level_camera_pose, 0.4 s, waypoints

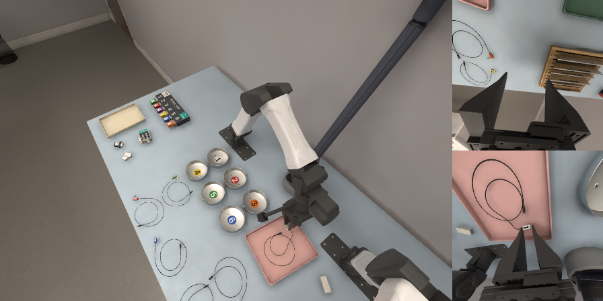R 186 731 192, 12 98 -16, -42 20 88, 17. L 96 625 -114, -5 100 -5, 53 -1 -85, 75. Camera 1567, -2 83 56, 100 3 0
R547683298512598484458520588017 L524656221495600495553499415075

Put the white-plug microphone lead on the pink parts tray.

R546684296507598484442517580015 L524656222
